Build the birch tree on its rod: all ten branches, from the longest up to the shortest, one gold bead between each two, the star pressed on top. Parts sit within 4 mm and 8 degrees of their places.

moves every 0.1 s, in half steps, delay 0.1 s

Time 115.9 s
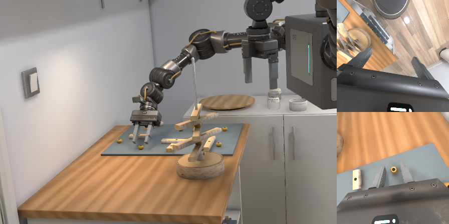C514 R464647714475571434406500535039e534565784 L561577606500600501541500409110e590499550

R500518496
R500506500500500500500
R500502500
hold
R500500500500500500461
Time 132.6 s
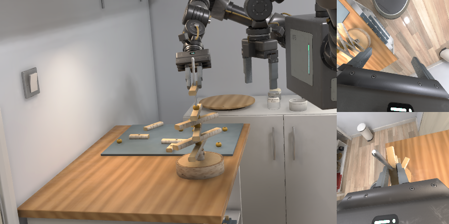C514 R516588650493570429401506515023e533523759 L561577606500600501541500409110e590499550

R500554500
R502534502
R502518502
R500506500
hold
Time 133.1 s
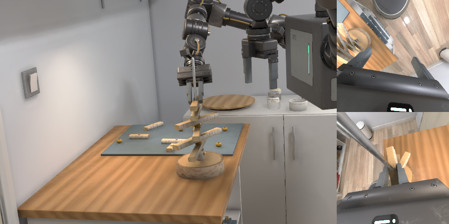C514 R516596650493570429401506515023e531529759 L561577606500600501541500409110e590499550

hold
hold
R500502500502500500515
hold
hold
hold
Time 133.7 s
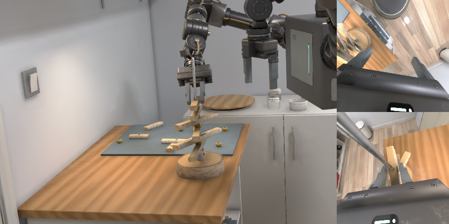C514 R516596650493571430401506515038e531528758 L561577606500600501541500409110e590499550

R500496502
R502486514
R505476529e515480530
R508468551e523476551
R511466568e529478568
